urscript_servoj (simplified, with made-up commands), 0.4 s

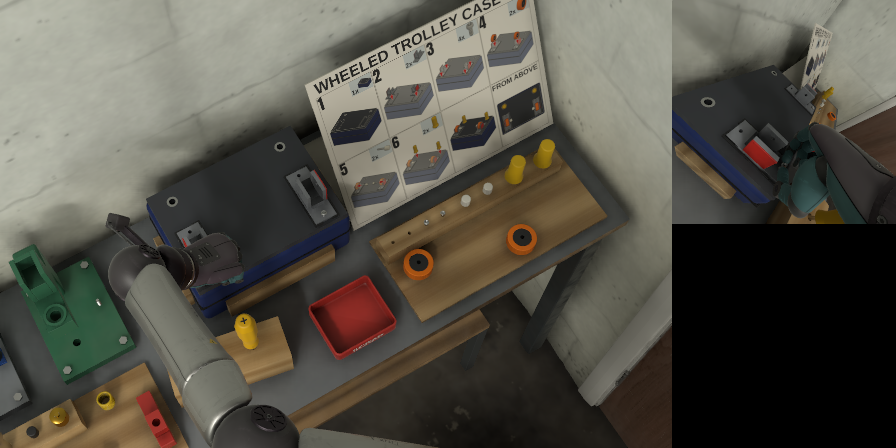R joints -72 73 -51 61 14 68 100, 529 366 886, 0 0 -100, 51 -86 0, 0, tips 17 34 106, 19 56 107, 6 44 71, -10 41 63, -21 39 57. Torso joints 715. Base. Camera -82 262 2330, 42 -6 -91, -17 -99 -1
servoj([-1.2551, 1.2783, -0.8839, 1.0640, 0.2381, 1.1868, 1.7401])
rq_move(254)
set_thumb([0.017, 0.034, 0.106])
set_index([0.019, 0.056, 0.107])
set_middle([0.006, 0.044, 0.071])
set_ring([-0.010, 0.041, 0.063])
set_little([-0.021, 0.039, 0.057])
set_torso([0.715])
set_base([0.000, 0.000, 0.0000])

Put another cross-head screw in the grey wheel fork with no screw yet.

servoj([-1.2536, 1.2850, -0.8818, 1.0601, 0.2394, 1.1846, 1.7434])
rq_move(255)
set_thumb([0.018, 0.036, 0.106])
set_index([0.018, 0.054, 0.107])
